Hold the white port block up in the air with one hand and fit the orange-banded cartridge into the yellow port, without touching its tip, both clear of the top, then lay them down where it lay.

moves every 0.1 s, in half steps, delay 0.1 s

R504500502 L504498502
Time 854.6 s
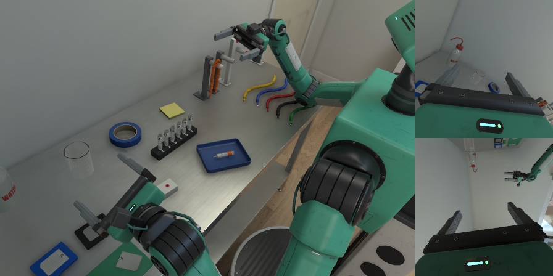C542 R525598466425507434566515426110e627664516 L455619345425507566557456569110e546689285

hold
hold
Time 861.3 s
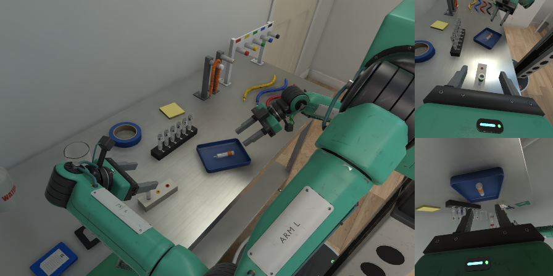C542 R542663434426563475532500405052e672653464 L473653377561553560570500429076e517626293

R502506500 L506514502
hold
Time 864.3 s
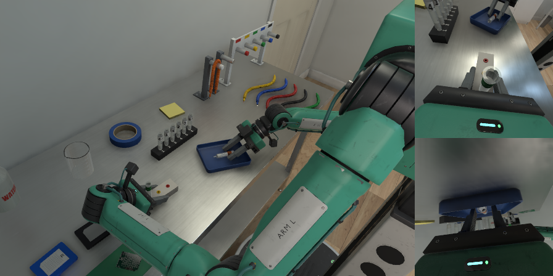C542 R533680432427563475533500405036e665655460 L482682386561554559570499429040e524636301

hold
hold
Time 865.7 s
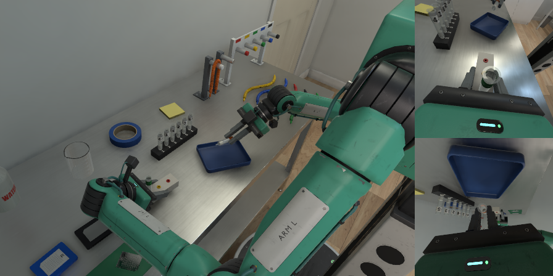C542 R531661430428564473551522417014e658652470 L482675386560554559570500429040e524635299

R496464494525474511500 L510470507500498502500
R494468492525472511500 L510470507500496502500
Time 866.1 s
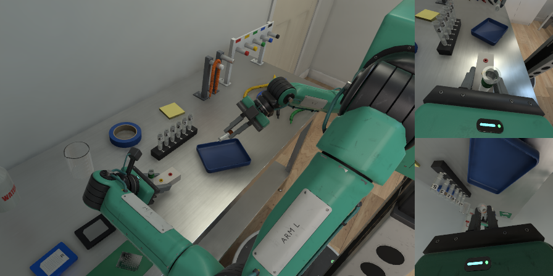C542 R530654428429564471564541435014e651648479 L484670388558555561572500431040e524634296

R494474494525474511500 L513472511500494502500
R494476492525472511500 L515474511500494502500e512504497
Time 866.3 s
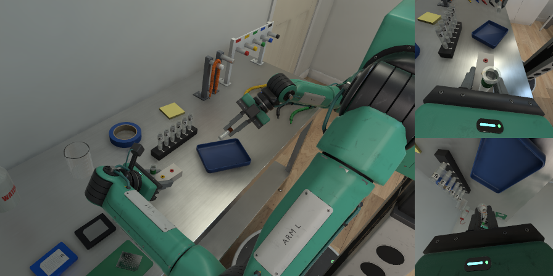C542 R529651428430565471568549445014e647646483 L485667389557555561573501432040e525633295

R496476492526472509500 L517476513500494502500
R496478494524474509500 L519478515500494502500
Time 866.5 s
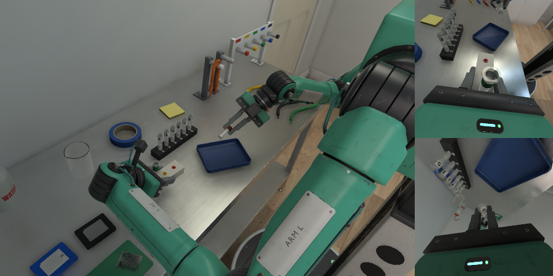C542 R528649427430565470571556458014e644644487 L486664390555556563575502433040e526633294

R496478494523474511500 L519480515500492502500
R494480494525472511500 L519480517500492502500
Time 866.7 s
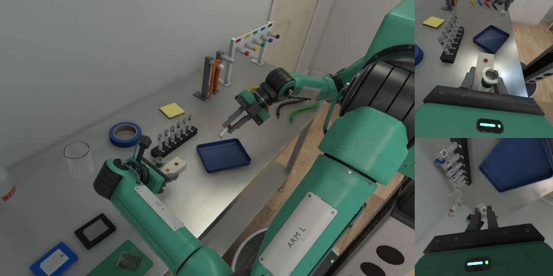C542 R527647426431566469572562470014e641641490 L488662392553556564576502435040e527634293

R494480492525472511500 L521482517500492504500
R494482492523472511500 L521484517500492504500
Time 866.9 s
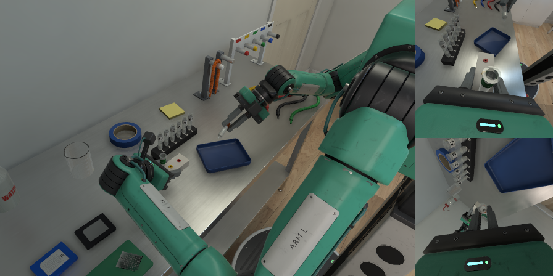C542 R527645425432566469572567484014e637638494 L490660393550557565578503438040e529634293

R496482492523472511500 L521484517500490504500
R496482494523474511500 L521486517498490502500
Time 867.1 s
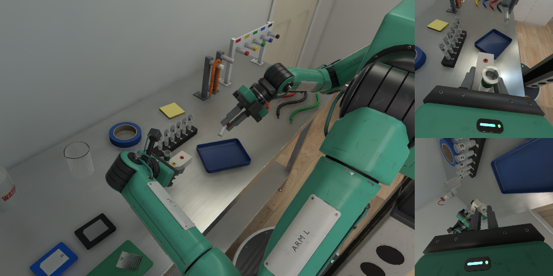C542 R526643424432566468570571498014e634635497 L492659395547558567580504440040e530634292

R494482492523474511500 L523488519498492502500
R494484492523472511500 L523488519500492504500
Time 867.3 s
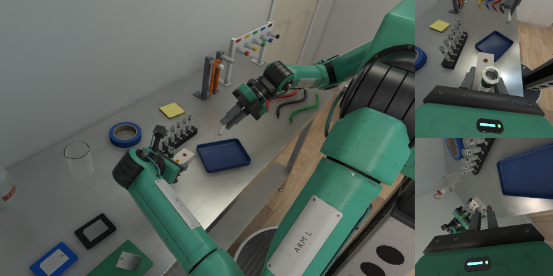C542 R525641423433566467567573511014e631632499 L494658397544559568582504443040e532635291

R494486492525472511500 L523490519498490504500
R494486494525472511500 L523490519498490504500
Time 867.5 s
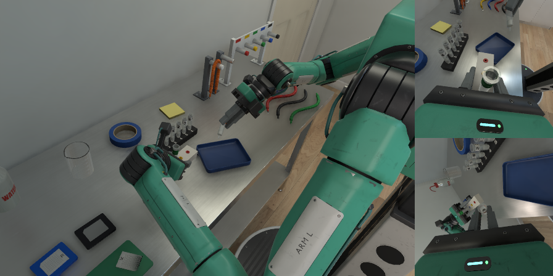C542 R524640422433567466562574525014e627629502 L496657399541560569584505446040e533635291

R494486492523472511500 L523492519498492504500
R494486492523472513500 L523494519500492502500e516512507
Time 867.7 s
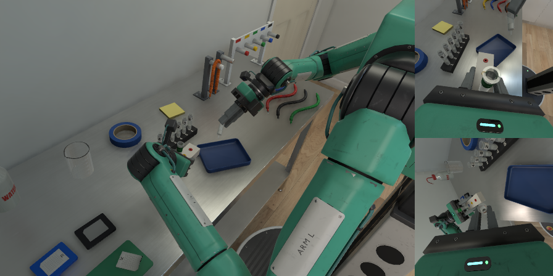C542 R523638422434567466556574538014e624625504 L498657401538561570586505449040e534636290

R494486492523472513500 L521494517500490502500e518512507
R494488492523472511500 L521494515498492504500e514510505
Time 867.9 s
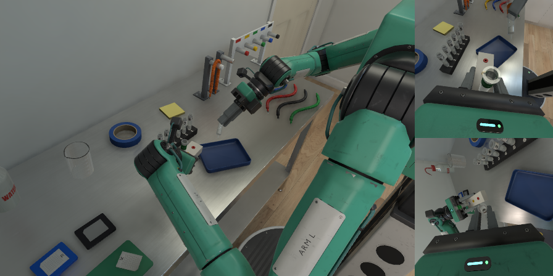C542 R522637421435567465548572550014e621622506 L500656403535561571587506452040e536637291

R494488492523472511500 L517496513498494504500
R494488492523472513500 L513496511500494502500
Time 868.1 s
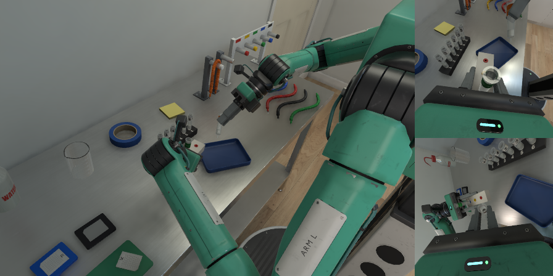C542 R521636420436568465539569561014e618618508 L502656405532563571589507454040e538638291

R495488490523472513500 L510496507
R493488490523472513500 L508496504500498500500
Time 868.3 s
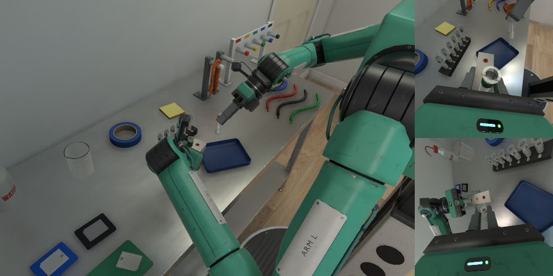C542 R520635419436568464529565570014e615615509 L503656406530563572589507456040e539638291

R493490490523472513500
R492492492521472513500
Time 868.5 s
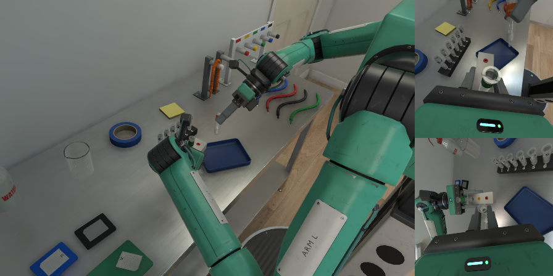C542 R519634417437568463518559578014e612611510 L504656406530563572590507456040e539639291

R492492492521472513500
R493492490523472513500
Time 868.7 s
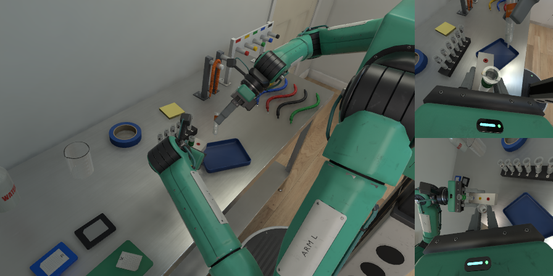C542 R518634416437568462507553584014e609607511 L504656406530563572590507456040e539639291

R493492490523474513500
R491494490523472513500
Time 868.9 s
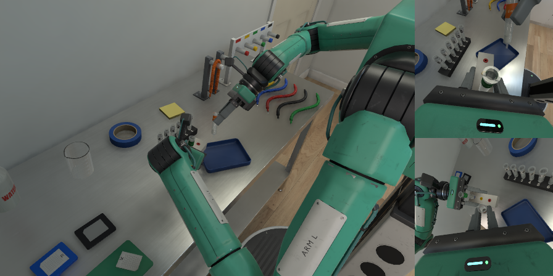C542 R517633415438569462496545589014e606603512 L504656406530563572590507456040e539639291

R491496490523472513500
R489496489521472513500
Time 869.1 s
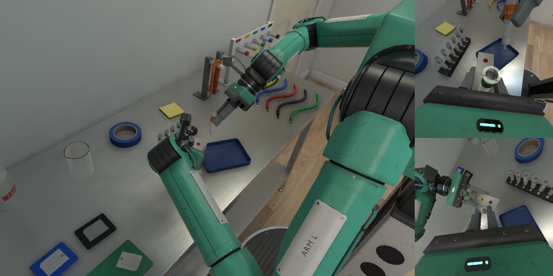C542 R516633414438569462485537592014e603600512 L504656406530563572590507456040e539639291

R489496487521472513500
R489498487521472513500
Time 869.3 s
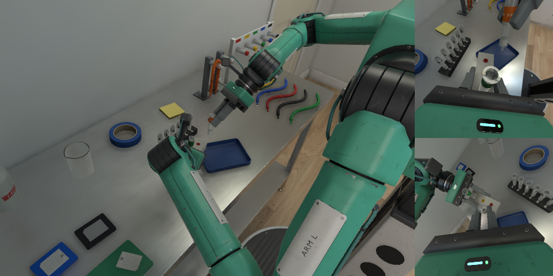C542 R514632413439569461474528592014e600596512 L504656406530563572590507456040e539639291

R487500485521472513500
R485504485521472513500
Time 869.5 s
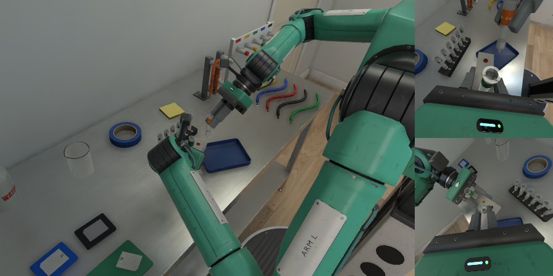C542 R513633411440570461463519591014e597592512 L504656406530563572590507456040e539639291

R481508483521474513500
R479512481517476513500
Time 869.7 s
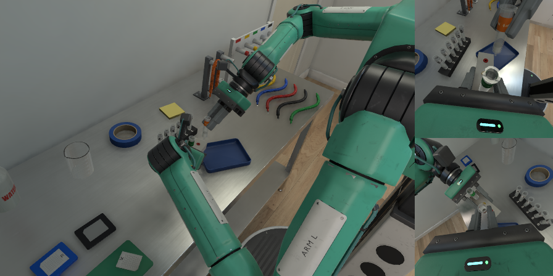C542 R510633410441570460453510588014e594588510 L504656406530563572590507456040e539639291

R481514483512484509500
R485512485508492504500
